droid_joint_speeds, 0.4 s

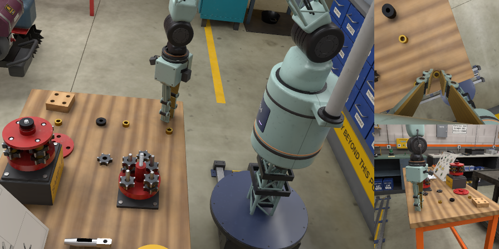R joints -12 37 139 3 4 39, 524 102 27, 0 0 -100, -50 -87 0, 23. Torso joints 164. Camera 615 1255 924, -11 -77 -63, -99 4 13

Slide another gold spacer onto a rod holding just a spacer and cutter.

[-0.15, -0.16, -0.08, -0.19, 0.23, 0.09, 1.00, 0.000]
